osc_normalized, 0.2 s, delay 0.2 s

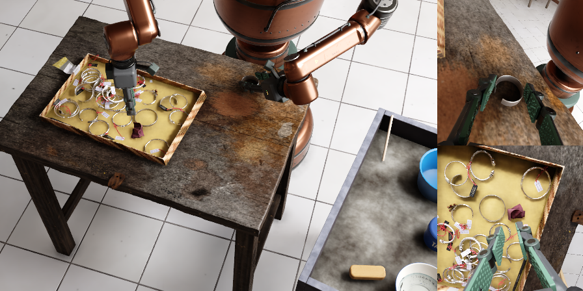R 322 -653 117, 0 0 -100, 92 -38 0, 24. L 332 -247 28, -81 -13 -57, -16 99 0, 55. Camera 1446 -956 1459, -53 28 -80, 46 89 0

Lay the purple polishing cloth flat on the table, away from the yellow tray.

[0.001, -0.004, -0.183, 0.003, 0.004, -0.080, 0.64, 0.000, 0.000, 0.000, 0.000, 0.000, 0.000, -0.05]
